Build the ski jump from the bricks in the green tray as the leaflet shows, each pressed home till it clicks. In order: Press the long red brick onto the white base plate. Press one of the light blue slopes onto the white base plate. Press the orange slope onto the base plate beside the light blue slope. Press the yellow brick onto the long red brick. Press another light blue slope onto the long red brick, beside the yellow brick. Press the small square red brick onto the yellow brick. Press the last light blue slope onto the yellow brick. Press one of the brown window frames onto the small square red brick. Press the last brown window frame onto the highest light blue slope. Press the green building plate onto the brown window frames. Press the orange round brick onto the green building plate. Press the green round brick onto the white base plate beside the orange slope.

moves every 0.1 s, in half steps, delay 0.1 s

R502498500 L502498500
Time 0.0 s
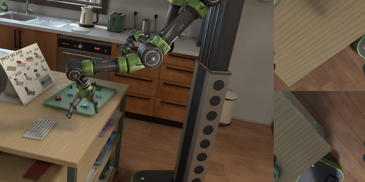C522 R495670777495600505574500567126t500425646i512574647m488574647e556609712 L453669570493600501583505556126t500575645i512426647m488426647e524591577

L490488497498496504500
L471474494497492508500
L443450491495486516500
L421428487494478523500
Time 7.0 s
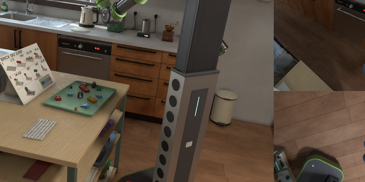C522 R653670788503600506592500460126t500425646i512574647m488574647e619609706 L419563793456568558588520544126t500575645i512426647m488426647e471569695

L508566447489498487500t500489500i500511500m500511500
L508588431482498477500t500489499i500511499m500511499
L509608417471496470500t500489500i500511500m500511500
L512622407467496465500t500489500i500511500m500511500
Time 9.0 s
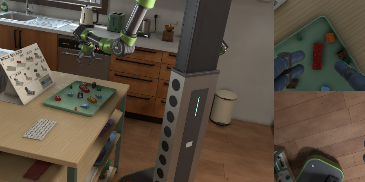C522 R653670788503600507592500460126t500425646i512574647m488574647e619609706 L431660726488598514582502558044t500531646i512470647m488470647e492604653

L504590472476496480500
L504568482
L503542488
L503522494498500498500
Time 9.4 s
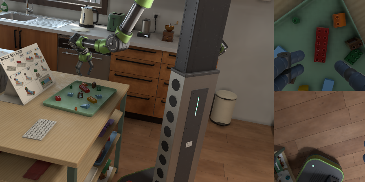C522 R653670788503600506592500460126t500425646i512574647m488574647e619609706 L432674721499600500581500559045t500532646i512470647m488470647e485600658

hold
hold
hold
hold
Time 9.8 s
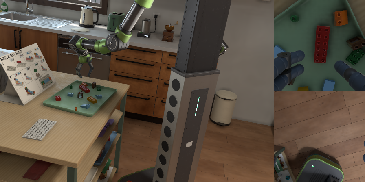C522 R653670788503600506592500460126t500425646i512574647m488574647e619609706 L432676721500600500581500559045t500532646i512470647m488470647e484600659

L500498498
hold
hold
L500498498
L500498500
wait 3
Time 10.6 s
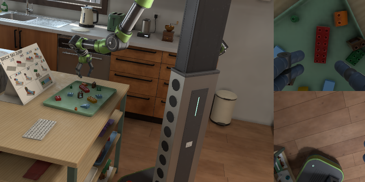C522 R653670788503600506592500460126t500425646i512574647m488574647e619609706 L432676721500600500581500559045t500532646i512470647m488470647e484600659

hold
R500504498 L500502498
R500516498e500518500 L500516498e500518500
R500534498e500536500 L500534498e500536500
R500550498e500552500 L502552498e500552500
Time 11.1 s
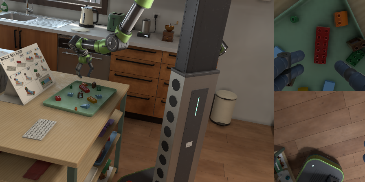C522 R653671788503600506592500460126t500425646i512574647m488574647e619609706 L432677721500600500581500559045t500532646i512470647m488470647e483600659

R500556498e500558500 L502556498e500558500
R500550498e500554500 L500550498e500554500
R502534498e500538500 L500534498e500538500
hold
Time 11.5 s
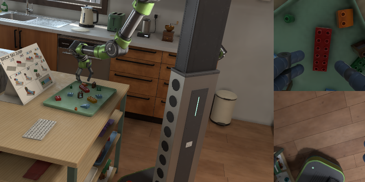C522 R653680788503600506592500460126t500425646i512574647m488574647e619617706 L432686721500600500581500559045t500532646i512470647m488470647e484608659

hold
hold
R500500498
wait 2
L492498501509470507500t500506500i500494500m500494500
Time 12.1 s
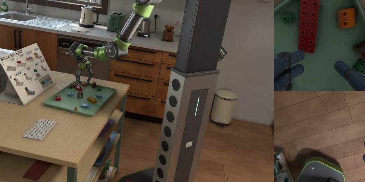C522 R653681788503600507592500460126t500425646i512574647m488574647e619620706 L432687721500600500581500559045t500532646i512470647m488470647e483611659

L484498505519440512500t500514500i500486500m500486500
L478498506525414516500t500521500i500478500m500478500
L478498506529404514500t500526500i500474500m500474500
L480496506525400506500t500520500i500479500m500479500
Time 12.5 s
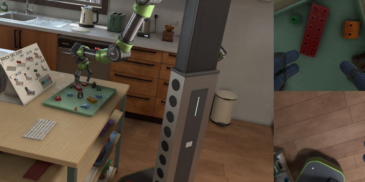C522 R653681788503600506592500460126t500425646i512574647m488574647e619620706 L430687722494600506564499576068t500543646i512458647m488458647e489614654

L481498508520398498500
L479498510515396491500i500495499m500495499
L479498510509396485500
L477498512500398480500
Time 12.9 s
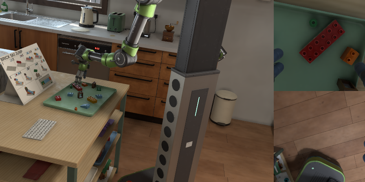C522 R653681788503600506592500460126t500425646i512574647m488574647e619620706 L426687724488599511508490599108t500563646i512438647m488438647e498618648

L475498512492402477500
L473500516488414477500
L471502516489428483500
L479504512493452489500
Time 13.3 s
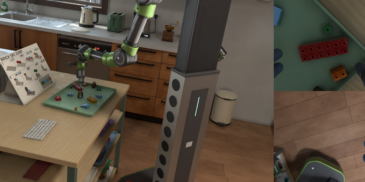C522 R653681788503600506592500460126t500425646i512574647m488574647e619620706 L422687726497600503457496590108t500563646i512438646m488438646e494616653

hold
hold
hold
hold
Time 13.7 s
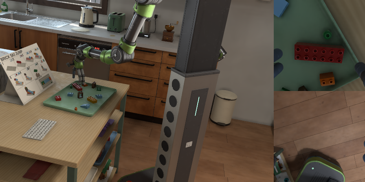C522 R653681788503600506592500460126t500425646i512574647m488574647e619620706 L420688727500600501443499582108t500563646i512438646m488438646e493615655

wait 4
L502500498
hold
hold
L500518498
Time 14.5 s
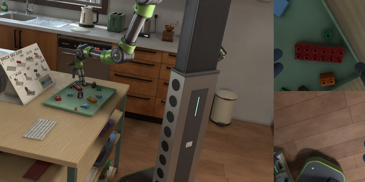C522 R653681788503600506592500460126t500425646i512574647m488574647e619620706 L420688727500600501443499582108t500563646i512438646m488438646e493615655

L500536498498500498500
L500552498
L500554498t500498499i500502500m500502500
L502544498t500495501i500505501m500505501
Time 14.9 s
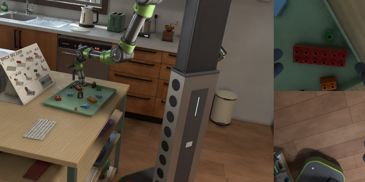C522 R653681788503600506592500460126t500425646i512574647m488574647e619620706 L420694727501600500443501582108t500563646i512438646m488438646e491614657

L502530498t500498500i500502500m500502500
hold
Lt500493500i500507500m500507500
Lt500497500i500502500m500502500
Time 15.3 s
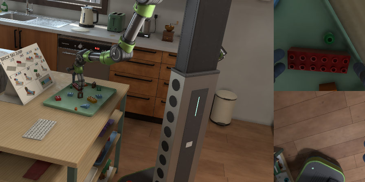C522 R653681787503600507592500460126t500425646i512574647m488574647e619620706 L420697727499600501443498582103t500561646i512441647m488441647e490614657

Lt500485501i500510501m500510501
L503514494t500471500i500520500m500520500
Lt500462497i500527499m500527499
Lt500464496i500523498m500523498
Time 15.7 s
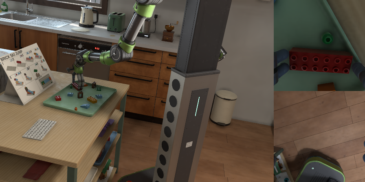C522 R653681788503600506592500460126t500425646i512574647m488574647e619620706 L419697728498600502443497582084t500553645i512452647m488452647e490614657

Lt500472497
Lt500482499i500513499m500514499
L505518490496500496500t500489501i500506500m500506500
Lt500492501i500504500m500504500
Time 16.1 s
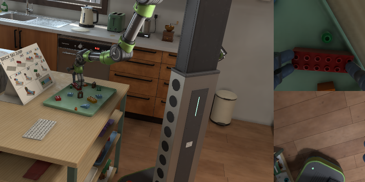C522 R653681788503600507592500460126t500425646i512574647m488574647e619620706 L419696728499600501443498582076t500548645i512455647m488455647e490614658

Lt500491501i500506500m500506500
Lt500492500i500505500m500505500
Lt500493500i500504500m500504500
Lt500494500i500503500m500503500
Lt500494501i500502500m500502500
L505514490t500495501
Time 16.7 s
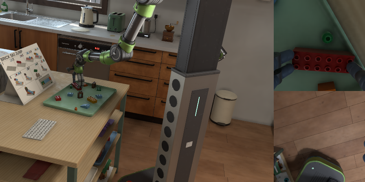C522 R653681788503600506592500460126t500425646i512574647m488574647e619620706 L419696728499600501443498582079t500550644i512454646m488454646e490614657

L505506490m500501500
L507504485t500495501i500501500
L512504479
L518504470
L523504466
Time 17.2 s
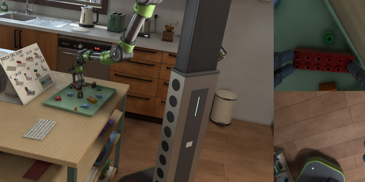C522 R653681788503600506592500460126t500425646i512574647m488574647e619620706 L420696727499600501443499582079t500551645i512455646m488455646e491614656

L523504464
L523506464
L519500468t500496500
L514492477
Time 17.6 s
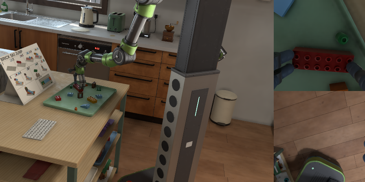C522 R653681788503600507592500460126t500425646i512574647m488574647e619620706 L423696723499600501443499582078t500550645i512454646m488455646e495616652

L509480483500506500500t500491500i500505500m500505500
L505468490500516502500
L501466494507534509500t500492500i500506500m500505500
L502472496511556517500t500492500i500507500m500506500
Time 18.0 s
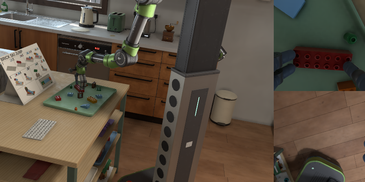C522 R653681788503600506592500460126t500425646i512574647m488574647e619620706 L425694720500600501445499584068t500543645i512458646m488458646e498618649

L504482496514574523500t500497500i500503500m500503500
L502490498512562519500t500495500i500505500m500505500
L500492500507538513500t500495500i500505500m500505500
hold
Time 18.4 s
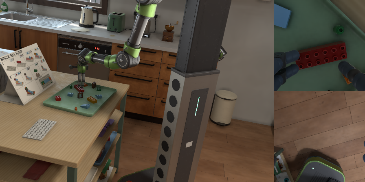C522 R653681788503600507592500460126t500425646i512574647m488574647e619620706 L425690719491599508475490596058t500537645i512463646m488462646e501619646

Lt500496500i500505500m500505500
Lt500495500
Lt500484496i500513498m500513498
Lt500499500i500501500m500501500
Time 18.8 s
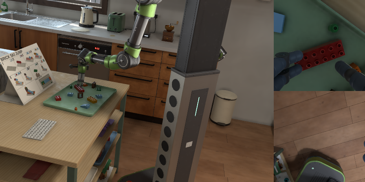C522 R653681788503600506592500460126t500425646i512574647m488574647e619620706 L425690720489599510482488598045t500530645i512469646m488468646e501619645

L500498498500506500500t500504501m500500501
L500498498498516500500m500496501
L498498498498524500500
L498500500496528498500i500499500
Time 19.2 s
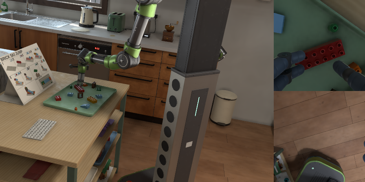C522 R653681788503600507592500460126t500425646i512574647m488574647e619620706 L425690720489599510485489598043t500530645i512470646m488470647e501619646

L500500500496530498500
L500498500496530498500
L500498498496530498500
L500500498496530498500
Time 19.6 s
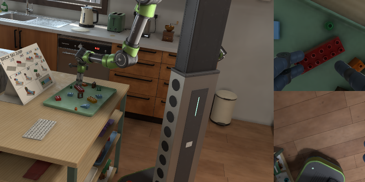C522 R653681788503600506592500460126t500425646i512574647m488574647e619620706 L425690720491599509503491600045t500532646i512469646m488470647e497618648

L498498498498530498500
L498498498498530498500
L500500498496530498500
L500498500496530498500
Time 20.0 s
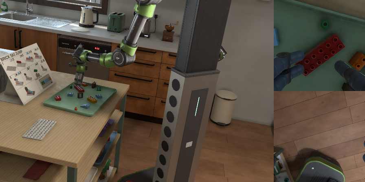C522 R653681788503600506592500460126t500425646i512574647m488574647e619620706 L425690720493599508517493598045t500532646i512469646m488470647e494617649

L500498500496530498500
L500498500496530498500
L498498500496530498500
L498500500496530498500
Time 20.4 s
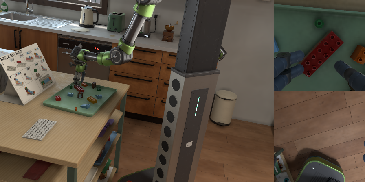C522 R653681788503600506592500460126t500425646i512574647m488574647e619620706 L425690720495600507533495594045t500532646i512469646m488470647e490615651

L498500498496530498500
L500498498496530500500
L500498498498530500500
L500498500498530498500
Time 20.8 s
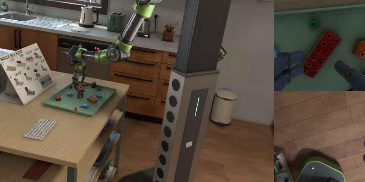C522 R653681788503600506592500460126t500425646i512574647m488574647e619620706 L424690720497600505550497587045t500532646i512469646m488470647e486613655

L500498500496530498500
L500498500496530498500
L500498500496530498500
L500498500496530498500
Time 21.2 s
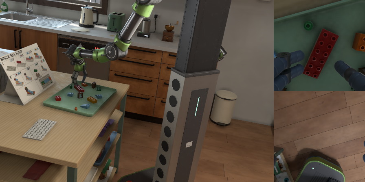C522 R653681788503600507592500460126t500425646i512574647m488574647e619620706 L424690720498600504562498579045t500532646i512469646m488470647e483611657

L500498500496530498500
L500500500496530498500
L500498500496530498500
L502500500496528498500
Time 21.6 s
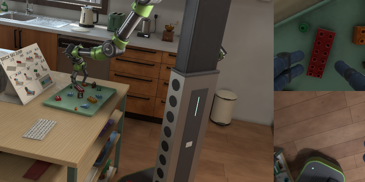C522 R653681788503600506592500460126t500425646i512574647m488574647e619620706 L424690721499600502574499568045t500532646i512469646m488470647e479609660

L500512500498522500500
L502530498498514500500
L500540498
L502540498t500498500i500501500m500502500
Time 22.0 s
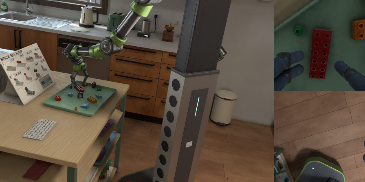C522 R653681788503600506592500460126t500425646i512574647m488574647e619620706 L424693721500600500582500557045t500532646i512469646m488470647e474605664

L500532498t500496499i500502500m500503500
L502524498t500499500i500501500m500501500
Lt500495499i500503500m500504499
Lt500500501i500501500m500501500
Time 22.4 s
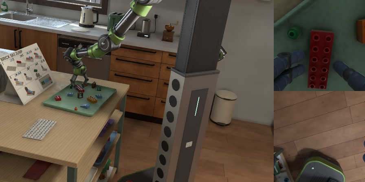C522 R653681788503600506592500460126t500425646i512574647m488574647e619620706 L424698721500600500583500556041t500529645i512470646m488472647e472603665

Li500501500
Lt500499500i500501500m500501500
Lt500494500i500510500m500509500
Li500511500m500510500
Lt500495500m500505500
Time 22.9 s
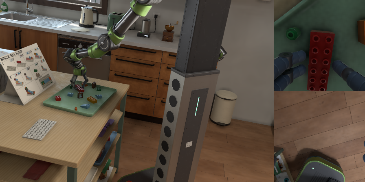C522 R653681788503600506592500460126t500425646i512574647m488574647e619620706 L424699721500600500582500557032t500525646i512476646m488476646e472602666

Li500501500m500501500
Lt500486495i500508497m500509497
Lt500475489i500517493m500518493
Lt500469485i500523490m500524490
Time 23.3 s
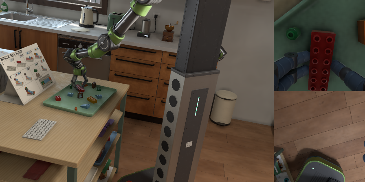C522 R653681788503600506592500460126t500425646i512574647m488574647e619620706 L424699721500600500582500557027t500523645i512479647m488479647e472603666

Lt500472486
Lt500472487i500524490m500525490
hold
hold
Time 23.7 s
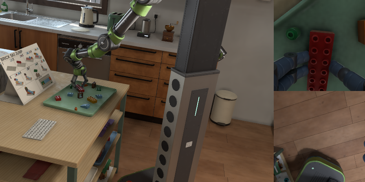C522 R653681788503600506592500460126t500425646i512574647m488574647e619620706 L424699721500600500582500557025t500521644i512479646m488479646e472602666

L500474498
L500450496502498500500
L496422480506492505500
L495406460511484511500
L492412424522470522500
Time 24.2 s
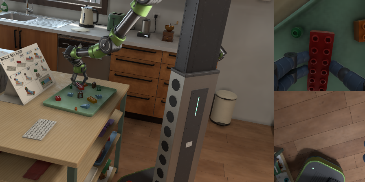C522 R653681788503600506592500460126t500425646i512574647m488574647e619620706 L424693721499600501582500558025t500521644i512479646m488479646e475606663

L487430389535460535500
L484452355540448543500
L478470335540438543500
L475482327533430531500
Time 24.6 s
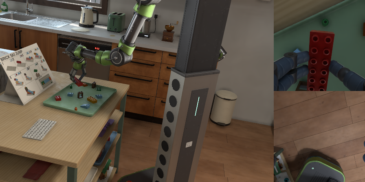C522 R653681788503600507592500460126t500425646i512574647m488574647e619620706 L421681703479597516567502575025t500521644i512479646m488479646e501619640

L471492324525422516500
L469498324518418504500
L467500324516414497500
L467502324516412495500
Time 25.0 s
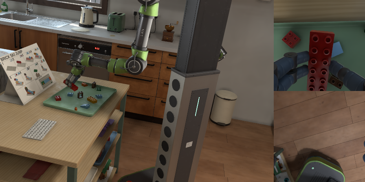C522 R653681788503600506592500460126t500425646i512574647m488574647e619620706 L417679680464592518537496593025t500521644i512479646m488479646e514621634

L467502324518408494500t500473488i500525490
L467502322518406496500
L467502322518406496500
L467500322518406498500
